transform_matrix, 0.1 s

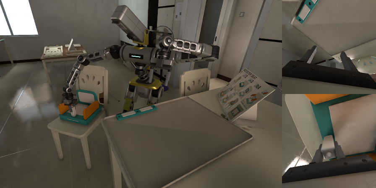R 322 -549 584, 0 2 -100, -99 -14 0, 33. L 391 273 1042, 38 -1 -93, 0 100 -1, 79. Base. Camera 1078 487 1335, -81 -37 -46, -42 91 2
right matrix: 0.141 -0.990 -0.001 0.322 -0.990 -0.141 0.017 -0.549 -0.017 -0.002 -1.000 0.584; gripper: 0.033
left matrix: -0.926 0.003 0.377 0.391 0.001 1.000 -0.006 0.273 -0.377 -0.005 -0.926 1.042; gripper: 0.079
base: 0.000 0.000 0.000

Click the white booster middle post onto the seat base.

right matrix: 0.141 -0.990 0.000 0.322 -0.990 -0.141 0.018 -0.549 -0.018 -0.003 -1.000 0.571; gripper: 0.000
